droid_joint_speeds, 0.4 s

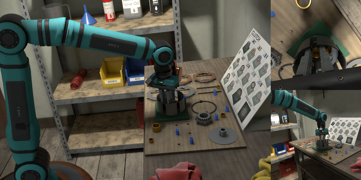R joints 3 4 109 0 67 -49, 674 -26 89, -1 0 -100, -72 69 1, 18. Camera 402 -1146 793, 12 87 -48, 97 -20 -13

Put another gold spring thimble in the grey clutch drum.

[0.00, 0.03, 0.06, 0.00, -0.09, 0.00, 0.87]
